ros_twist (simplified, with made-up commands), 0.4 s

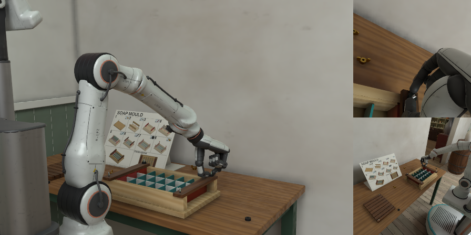R 639 -90 83, 6 -4 -100, 93 -37 7, 4, tips 25 48 155, 26 83 157, 9 64 89, -14 61 79, -31 60 72. Base. Camera -652 -774 558, 83 54 -16, 54 -84 -2

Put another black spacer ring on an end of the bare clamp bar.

twist: {linear: {x: -0.002, y: -0.001, z: 0.000}, angular: {x: 0.00, y: 0.00, z: 0.00}}
gripper: {position: 0.009}
thumb: {thumb_x: 0.000, thumb_y: -0.021, thumb_z: 0.005}
index: {index_x: -0.001, index_y: 0.022, index_z: 0.008}
middle: {middle_x: 0.000, middle_y: 0.000, middle_z: 0.000}
ring: {ring_x: 0.000, ring_y: 0.000, ring_z: 0.000}
little: {little_x: 0.000, little_y: 0.000, little_z: 0.000}
cmd_vel: {linear: {x: 0.000, y: 0.000}, angular: {z: 0.000}}
